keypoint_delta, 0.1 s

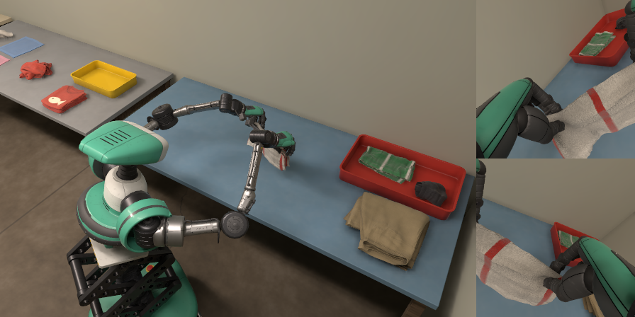R 156 1052 1168, 12 97 21, 81 -22 54, 6, tips 19 33 125, 22 54 127, 9 54 126, -13 47 122, -28 49 110. L 70 1052 1315, 25 97 2, -86 23 -45, 5, tips 13 -33 124, 22 -53 126, 4 -53 128, -14 -50 123, -28 -49 109. Base. Camera 1296, -2 68 73, 100 3 0

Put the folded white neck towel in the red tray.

R500500500505499504495501497t502545476i496470485m496485492r500501500l500500500 L500500500504499503496501499t509454475i496530485m502518490r501503499l500499500 B528440522
